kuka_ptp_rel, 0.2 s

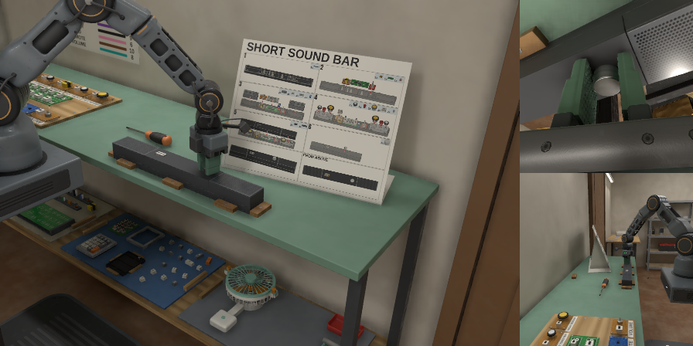R joints 44 39 100 0 41 -30, 398 -328 66, 0 0 -100, -24 -97 0, 23. Torso joints 483. Base. Camera -518 -1152 695, 72 52 -46, 60 -80 4

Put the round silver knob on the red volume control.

PTP_REL {A1 -0.06, A2 0.87, A3 -0.19, A4 -0.02, A5 -0.64, A6 0.07}
GRIP(0.0)
